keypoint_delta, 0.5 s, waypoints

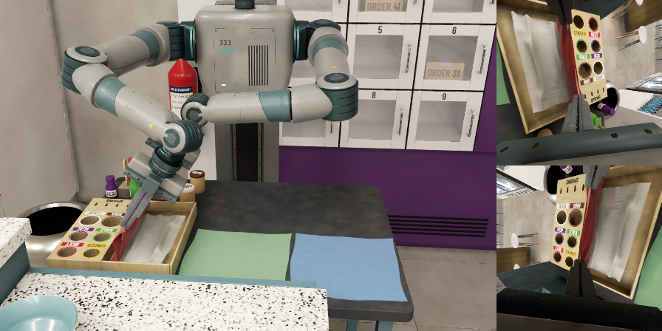R -286 621 1057, -55 83 5, 83 55 -8, 2. L -269 619 1230, -55 83 5, -83 -55 8, 2. Base. Camera 731, 0 41 91, 100 1 0

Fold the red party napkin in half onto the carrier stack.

R539533497490491500481488501 L538534496491491501483488502 B500500500
